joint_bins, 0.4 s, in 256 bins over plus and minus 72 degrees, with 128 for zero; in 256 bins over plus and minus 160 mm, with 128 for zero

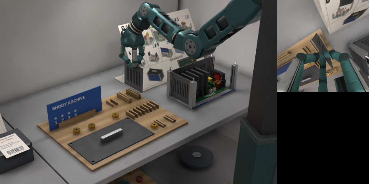R joints -28 39 70 20 -74 149, 560 294 148, 0 0 -100, -51 -86 0, 0, tips 0 -6 147, 9 5 149, -6 3 148. Torso joints 737. Base. Camera -926 557 816, 87 -17 -46, -19 -98 -1

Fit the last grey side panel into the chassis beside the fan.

134 130 145 130 107 130 31 128 128 128 128 128 128 128 128 128 128 128 128 128
